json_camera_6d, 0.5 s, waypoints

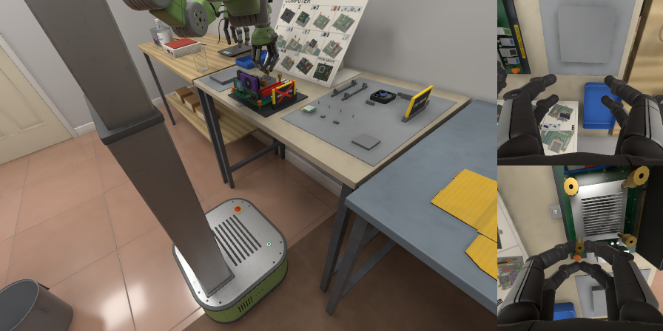R 69 -398 912, 12 74 66, -87 40 -28, 9, tips 19 -13 146, 18 12 146, -18 5 143, -18 -6 143. L -49 -553 999, 13 74 66, -56 -50 66, 72, tips 18 44 147, 18 -44 147, -18 -44 147, -18 44 147. Base. Camera 1193, -13 -74 -66
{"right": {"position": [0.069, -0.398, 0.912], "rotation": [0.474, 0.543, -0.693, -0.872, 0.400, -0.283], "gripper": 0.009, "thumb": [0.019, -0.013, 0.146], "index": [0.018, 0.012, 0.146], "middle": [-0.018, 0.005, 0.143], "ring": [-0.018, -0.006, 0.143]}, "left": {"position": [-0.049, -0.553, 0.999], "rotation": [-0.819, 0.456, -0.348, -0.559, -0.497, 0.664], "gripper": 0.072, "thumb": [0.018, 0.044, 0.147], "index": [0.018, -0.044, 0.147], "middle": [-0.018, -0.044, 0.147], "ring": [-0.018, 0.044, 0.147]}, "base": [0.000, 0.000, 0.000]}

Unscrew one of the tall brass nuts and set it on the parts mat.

{"right": {"position": [0.059, -0.386, 0.901], "rotation": [0.985, -0.172, 0.006, 0.119, 0.652, -0.749], "gripper": 0.000, "thumb": [0.018, 0.000, 0.140], "index": [0.018, -0.006, 0.138], "middle": [-0.018, -0.005, 0.138], "ring": [-0.018, 0.004, 0.138]}, "left": {"position": [-0.049, -0.553, 0.999], "rotation": [-0.819, 0.456, -0.347, -0.558, -0.497, 0.664], "gripper": 0.072, "thumb": [0.018, 0.044, 0.147], "index": [0.018, -0.043, 0.147], "middle": [-0.018, -0.043, 0.147], "ring": [-0.018, 0.044, 0.146]}, "base": [0.000, 0.000, 0.000]}
